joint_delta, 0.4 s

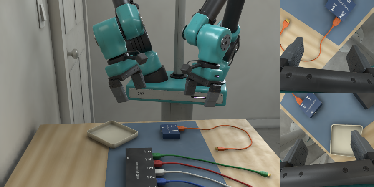R joints -15 38 95 1 45 -55, 641 -90 155, 2 36 -93, 94 -34 -11, 94. L joints -17 33 115 -20 31 -16, 575 120 125, 10 -19 -98, -76 -65 5, 94. Camera 1517 126 483, -92 -20 -35, -21 98 -1

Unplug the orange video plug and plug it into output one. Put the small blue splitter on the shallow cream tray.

R488576456607515173500 L511542484576452245500
